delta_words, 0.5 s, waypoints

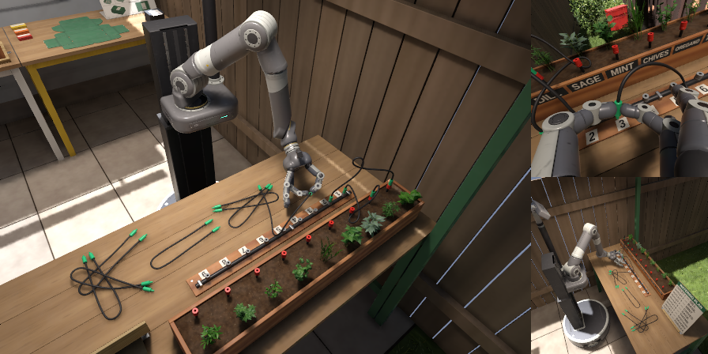R 206 948 871, 35 47 -81, -93 23 -27, 4, tips 0 -17 159, 30 94 176, 0 11 161, -30 95 176. Base. Camera 1873, 3 70 71, 100 -4 0

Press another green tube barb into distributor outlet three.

R right 27 down 25 near 24 tipnear 23 cw 2 tipleft 6 close 4t500519486m500474482 B500500500
